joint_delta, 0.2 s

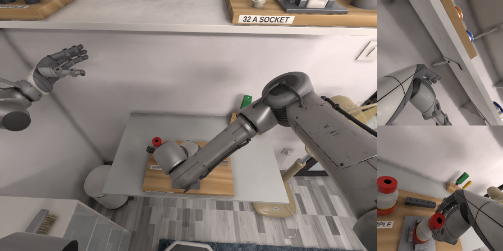R joints 80 13 -112 113 46 -94 156, 475 58 176, 0 0 -100, 90 -44 0, 36, tips 14 23 134, 27 75 136, 8 75 135, -11 46 60. L joints -58 128 16 121 104 60 86, 584 396 541, 43 -90 10, -90 -43 -3, 104, tips 9 10 133, 25 -112 135, 7 -113 135, -11 -113 131. Torso joints 919. Camera 132 11 818, 64 7 -77, 11 -99 0

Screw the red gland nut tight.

R499499501498502499502501t500500500i500501500m500501500r500499501
